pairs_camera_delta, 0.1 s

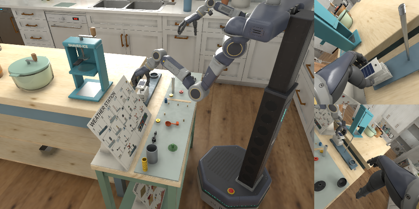R 211 -493 1609, -15 81 57, -97 0 -25, 96, tips 15 -12 123, 21 106 124, 4 106 125, -13 107 122, -28 104 102. L -95 -131 1448, 0 81 58, 97 14 -19, 53, tips 15 -12 125, 21 -80 125, 4 -80 125, -13 -78 121, -28 -77 109. Base. Camera 1705, -2 -80 -61

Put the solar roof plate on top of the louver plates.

R: position x=+0 y=+0 z=+0 | L: position x=+0 y=+0 z=+0 rotation rx=+0.0 ry=-0.1 rz=-0.1 grip=-15 thumb thumb_x=+1 thumb_y=-19 thumb_z=-2 index index_x=-1 index_y=+12 index_z=-1 middle middle_x=+0 middle_y=+6 middle_z=-1 ring ring_x=+0 ring_y=+2 ring_z=+0 little little_x=+0 little_y=+0 little_z=+0 | base forward=+0 left=+0 turn_left=+0.0
